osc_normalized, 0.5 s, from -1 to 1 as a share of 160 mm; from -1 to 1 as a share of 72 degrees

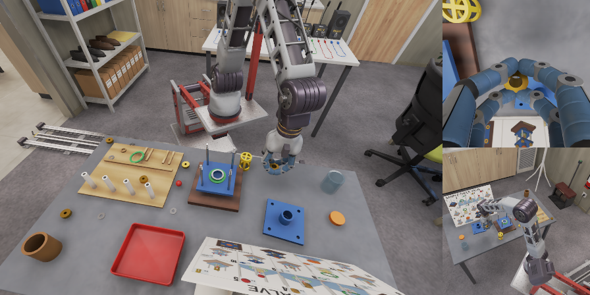R 799 -70 933, 0 0 -100, 57 82 0, 0, tips 20 -4 146, 18 9 146, -18 6 145, -18 -7 146. Base. Camera 1062 -397 1422, -60 31 -73, 43 90 4

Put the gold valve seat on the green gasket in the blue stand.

[-0.333, -0.644, 0.365, 0.000, 0.000, 0.000, 1.00, 0.000, 0.000, 0.000, 0.000, 0.000, 0.000, 0.000, 0.000, 0.000, 0.000, 0.000, 0.000, 0.000, 0.000, 0.000]
